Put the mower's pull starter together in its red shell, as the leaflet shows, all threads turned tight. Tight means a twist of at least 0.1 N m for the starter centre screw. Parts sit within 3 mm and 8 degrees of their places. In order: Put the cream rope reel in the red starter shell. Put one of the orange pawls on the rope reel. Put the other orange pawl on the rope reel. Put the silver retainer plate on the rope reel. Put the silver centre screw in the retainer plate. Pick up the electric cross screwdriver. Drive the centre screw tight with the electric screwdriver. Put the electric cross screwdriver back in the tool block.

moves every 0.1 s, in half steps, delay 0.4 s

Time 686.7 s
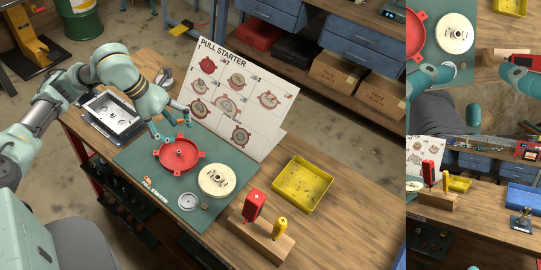C552 R533658216543512589581538456142t500418647i571541647m429541647e455697164 L489664384553584492585447506047t500534647i526485647m474485647e409658411

L552588502467448528500e541522482
L552590502469446527500t500503502e543518482
L552592500469446527500e549522476
L552594500471446529500e553524472
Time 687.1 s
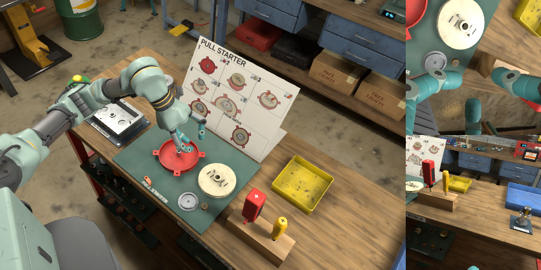C552 R533658216543512589581538456142t500418647i571541647m429541647e455697164 L499679383543589485584467544029t500527645i518490644m482490644e419666407

L550590500473448529500e555520469
L546582500477452527500e557520467
L536564500483462521500e547512474
L526546501489472515500e535504482
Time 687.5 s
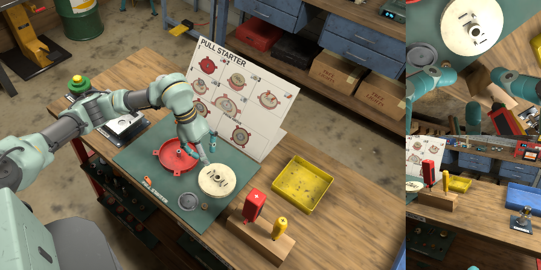C552 R533658216543512589581538456142t500418647i571541647m429541647e455697164 L509697384532593479567494574041t500529646i524486646m475486646e427670403

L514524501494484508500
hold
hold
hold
